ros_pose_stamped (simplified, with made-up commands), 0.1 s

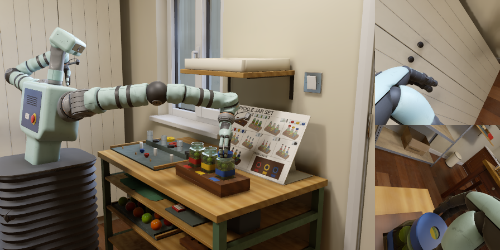R 456 -660 148, 0 -1 -100, -85 -53 1, 63, tips 13 1 105, 20 77 105, 5 78 106. L 306 467 346, 0 -1 -100, -41 -91 1, 81, tips 13 10 103, 18 -89 104, 3 -90 105. Base. Camera -529 -1642 525, 62 76 -19, 78 -63 -1
right_pose: {position: {x: 0.4559, y: -0.6598, z: 0.1485}, orientation: {x: 0.874, y: -0.485, z: 0.000, w: 0.003}}
right_gripper: {position: 0.0634}
right_thumb: {thumb_x: 0.0126, thumb_y: 0.0013, thumb_z: 0.1047}
right_index: {index_x: 0.0204, index_y: 0.0770, index_z: 0.1054}
right_middle: {middle_x: 0.0049, middle_y: 0.0777, middle_z: 0.1055}
left_pose: {position: {x: 0.3056, y: 0.4672, z: 0.3460}, orientation: {x: 0.977, y: -0.211, z: 0.000, w: 0.003}}
left_gripper: {position: 0.0806}
left_thumb: {thumb_x: 0.0128, thumb_y: 0.0103, thumb_z: 0.1033}
left_index: {index_x: 0.0178, index_y: -0.0890, index_z: 0.1043}
left_middle: {middle_x: 0.0034, middle_y: -0.0895, middle_z: 0.1052}
base: {forward: 0.0000, left: 0.0000, turn_left: 0.000}

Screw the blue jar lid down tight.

right_pose: {position: {x: 0.4551, y: -0.6599, z: 0.1489}, orientation: {x: 0.946, y: -0.323, z: -0.003, w: 0.003}}
right_gripper: {position: 0.0617}
right_thumb: {thumb_x: 0.0126, thumb_y: 0.0017, thumb_z: 0.1046}
right_middle: {middle_x: 0.0049, middle_y: 0.0764, middle_z: 0.1056}
left_pose: {position: {x: 0.3055, y: 0.4673, z: 0.3460}, orientation: {x: 0.977, y: -0.211, z: 0.001, w: 0.004}}
